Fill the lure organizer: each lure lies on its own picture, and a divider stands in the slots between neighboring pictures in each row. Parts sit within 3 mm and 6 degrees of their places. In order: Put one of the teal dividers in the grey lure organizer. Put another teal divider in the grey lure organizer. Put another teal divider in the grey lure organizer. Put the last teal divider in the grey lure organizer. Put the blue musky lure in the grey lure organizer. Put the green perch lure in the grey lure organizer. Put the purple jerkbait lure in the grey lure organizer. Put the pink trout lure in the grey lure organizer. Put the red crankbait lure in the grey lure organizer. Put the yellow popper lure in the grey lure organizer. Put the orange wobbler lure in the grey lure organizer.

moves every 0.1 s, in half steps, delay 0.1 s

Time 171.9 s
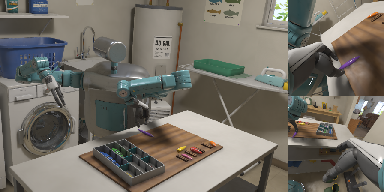C517 R405626617545588512526500403096t515488623i521606624m504606625e333615684 L508649612514598487432500427019t515479625i515433626m506457574e549586602

L489504511493500494500t500496499i501507498m500500499
L489510509493500494500t500498500i500501500m500499500
L492518508t500496500
L495522505499498498500t500496500m500500501
L497524503i500502499
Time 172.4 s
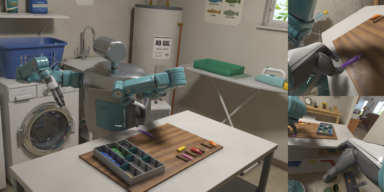C517 R405626617545588512526500403096t515488623i521606624m504606625e333615685 L506651614518597483432500427014t515475624i515435626m506456574e543584601

L498526501t500494499i501507498m500500498
L500526500t500498500i500499500m499500500
L500524500
L500520500m500500501
hold
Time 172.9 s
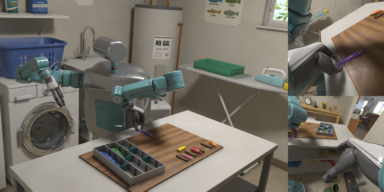C517 R405626617545588512526500403096t515488623i521606624m504606625e333615685 L506658614519597483432500426011t515471624i516435625m506456574e541588599

L500504500
hold
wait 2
L502500499500502500500t500495500i500505500
hold
L502500499500502500500i500506500
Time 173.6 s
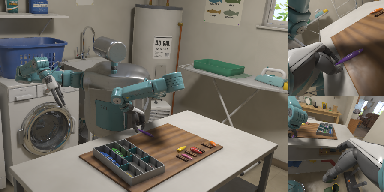C517 R405626617545588512526500403096t515488623i521606624m504606625e333615685 L506659614519597482432500427008t516470624i515437626m506456574e542588599

L502500501500502500500t500496500i501506500
L502500501i501506500
Lt500497500i501506500
Lt499497500i500506499
Lt499500500i500503499
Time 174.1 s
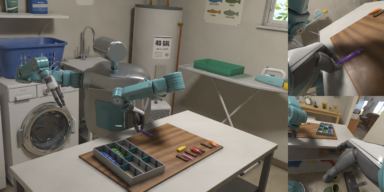C517 R405626617545588512526500403096t515488623i521606624m504606625e333615685 L506659614518597482431500428000t516465624i516445626m506456574e542588599

Lt500496499i501505498m500500499
Lt501491497i501508497m500500497
Lt501490497
L500496500t501490497i501508497m500500497
L500474500m500500497e501480511
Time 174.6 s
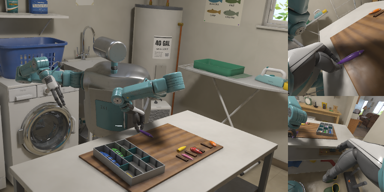C517 R405626617545588512526500403096t515488623i521606624m504606625e333615685 L506659614518597482431500428000t515464624i516446625m506456571e542588599

L501450498m500500497e509466519
L500430492499494502500m500500497
L501426480501484502500
L502446455505466505500m500500497
L503472435508448510500e538514506
